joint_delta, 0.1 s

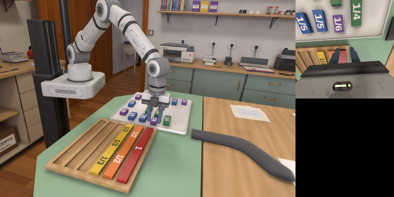R joints 40 49 79 0 52 61, 551 -413 925, -1 0 -100, 98 -20 -1, 34. Torso joints 544. Base. Camera 547 -1098 1295, -4 93 -37, 100 6 6

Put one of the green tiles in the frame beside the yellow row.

R455497509500494540500 B500500500
